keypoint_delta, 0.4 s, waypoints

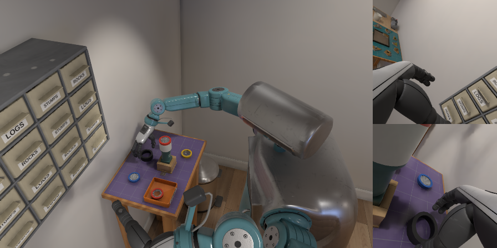R -192 929 910, 0 100 0, -70 0 -72, 75, tips 16 3 124, 21 91 126, 4 95 125. L -145 416 215, -82 15 55, 51 -21 83, 96, tips 15 12 123, 21 -106 124, 4 -106 125. Base. Camera 971, 0 64 77, 100 0 0

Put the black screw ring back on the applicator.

R500525500488499487513499512t499508500i500494500m500485500 L500500500 B500500500
